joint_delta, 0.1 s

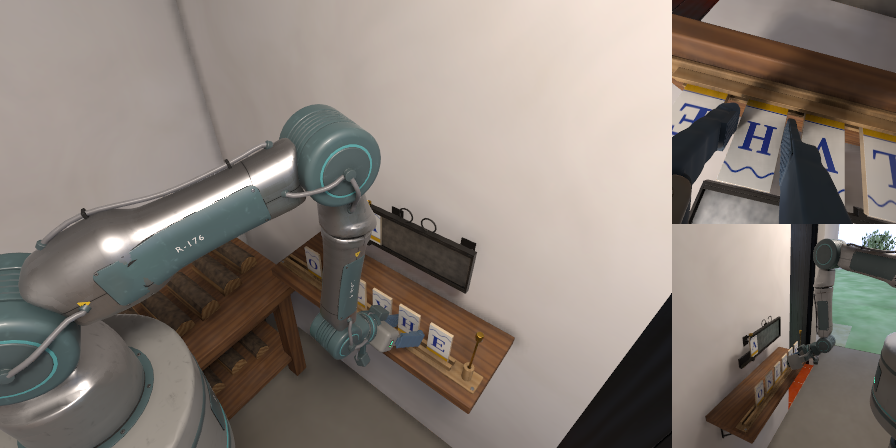R joints 13 72 117 -15 -58 -2, 594 -71 57, 76 5 -64, -6 100 1, 54. Torso joints 382. Camera 162 -441 840, 46 62 -64, 76 -64 -7

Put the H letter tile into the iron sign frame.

R499489508500503501488
